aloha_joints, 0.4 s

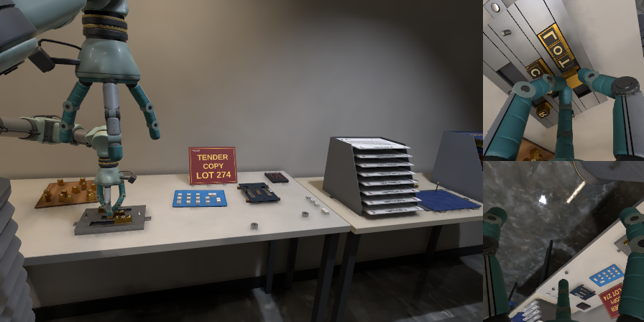R joints 120 35 -82 101 -114 140 108, 420 -166 411, 0 0 -100, 0 100 0, 142, tips 0 -82 147, 71 41 147, -71 41 147. L joints 59 63 -67 119 -134 107 -81, 402 301 64, -2 -10 -99, -17 -98 10, 11, tips 0 29 147, 5 -1 144, -7 -1 144. Torso joints 410. Base. Camera 415 -653 519, 42 86 -29, 90 -43 6
[1.031, 1.093, -1.163, 2.072, -2.343, 1.874, -1.420, 0.08, 0.000, 0.029, 0.147, 0.005, -0.001, 0.144, -0.007, -0.001, 0.144, 2.092, 0.619, -1.432, 1.758, -1.988, 2.441, 1.888, 1.00, 0.000, -0.082, 0.147, 0.071, 0.041, 0.147, -0.071, 0.041, 0.147, 0.410, 0.000, 0.000, 0.000]

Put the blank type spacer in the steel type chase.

[1.016, 1.092, -1.169, 2.073, -2.356, 1.850, -1.427, 0.05, 0.000, 0.005, 0.137, -0.003, 0.014, 0.133, 0.003, 0.014, 0.133, 2.092, 0.619, -1.432, 1.758, -1.988, 2.441, 1.888, 1.00, 0.000, -0.082, 0.147, 0.071, 0.041, 0.147, -0.071, 0.041, 0.147, 0.410, 0.000, 0.000, 0.000]
